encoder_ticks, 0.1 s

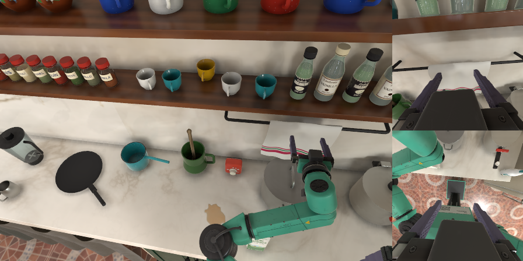R joints 159 18 -109 72 -29 115 -124, 271 -22 1508, 0 0 -100, 0 -100 0, 80. L joints 85 34 -73 108 24 -79 71, 635 78 1404, 94 -2 -33, -1 -100 2, 80. Torso joints 945. Camera 140 282 2076, 58 19 -79, 18 -98 -10
3859,2255,802,2863,1723,3360,642,80,3018,2440,1218,3278,2324,1152,2859,80,945

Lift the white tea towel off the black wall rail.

3859,2255,803,2864,1723,3359,643,80,3034,2434,1201,3268,2333,1145,2856,80,945
